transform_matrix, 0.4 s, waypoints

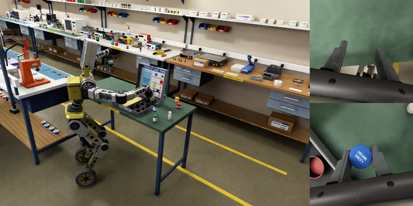R 624 -248 91, 47 5 -88, 10 -99 0, 35. L 291 339 252, 0 0 -100, 26 -97 0, 51. Base. Camera 6 -1975 1019, 30 85 -44, 95 -31 5
right matrix: 0.877 0.101 0.469 0.624 0.090 -0.995 0.045 -0.248 0.471 0.003 -0.882 0.091; gripper: 0.035
left matrix: 0.966 0.260 -0.001 0.291 0.260 -0.966 0.003 0.339 -0.001 -0.003 -1.000 0.252; gripper: 0.051
base: 0.000 0.000 0.000

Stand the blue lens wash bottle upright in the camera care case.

right matrix: 0.839 0.306 0.451 0.621 0.269 -0.952 0.145 -0.113 0.473 0.000 -0.881 0.118; gripper: 0.024
